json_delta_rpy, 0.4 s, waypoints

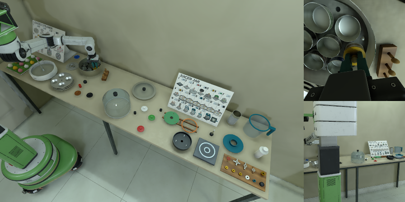R 804 -161 884, 0 0 -100, 47 -88 0, 16. Base. Camera -107 -1141 1977, 57 24 -79, 44 -90 4

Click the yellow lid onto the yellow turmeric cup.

{"arm": {"position": {"x": 0.1, "y": 0.0, "z": -3.3}, "grip": 0.33}, "base": {"forward": 0.0, "left": 0.2, "turn_left": 0.0}}
